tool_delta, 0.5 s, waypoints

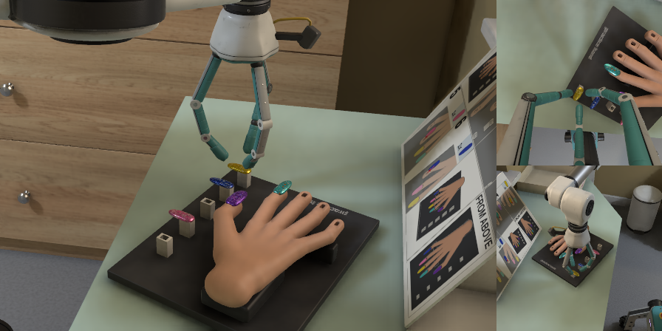R 8 444 776, 0 100 0, -51 0 -86, 30, tips 0 -22 199, 19 11 200, -18 11 200. Camera 509, 2 51 86, 100 -4 0

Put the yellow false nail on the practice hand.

R500501522500500500499t500500500i500500500m500500500
